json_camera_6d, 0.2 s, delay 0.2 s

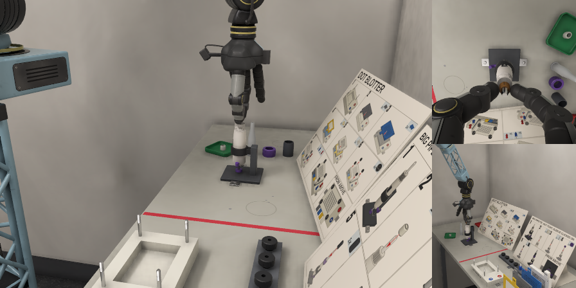R 61 -79 981, -1 94 34, 27 -33 91, 15, tips 0 -19 176, 30 125 157, 0 19 178, -30 121 160. Base. Camera 1250, 0 -94 -34
{"arm": {"position": [0.061, -0.079, 0.981], "rotation": [-0.964, -0.097, 0.249, 0.267, -0.326, 0.907], "gripper": 0.015, "thumb": [0.000, -0.019, 0.176], "index": [0.030, 0.125, 0.157], "middle": [0.000, 0.019, 0.178], "ring": [-0.030, 0.121, 0.160]}, "base": [0.000, 0.000, 0.000]}

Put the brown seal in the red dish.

{"arm": {"position": [0.096, -0.130, 0.970], "rotation": [-0.907, -0.147, 0.394, 0.420, -0.307, 0.854], "gripper": 0.000, "thumb": [0.000, -0.012, 0.173], "index": [0.030, 0.114, 0.165], "middle": [0.000, 0.004, 0.173], "ring": [-0.030, 0.112, 0.167]}, "base": [0.000, 0.000, 0.000]}
